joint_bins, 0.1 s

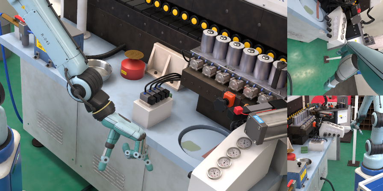R joints 24 -14 29 123 -3 -2 -35, 714 -214 787, 4 -42 -91, 100 10 0, 82, tips 18 -13 147, 18 121 149, 7 52 89, -12 47 79, -25 46 71. Camera 652 -1227 1686, 7 84 -54, 99 -2 10

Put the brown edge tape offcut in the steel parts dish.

121 133 127 125 116 122 127 183 128 128 128 128 128 128 128 128 128 128 128 128 128 128 128
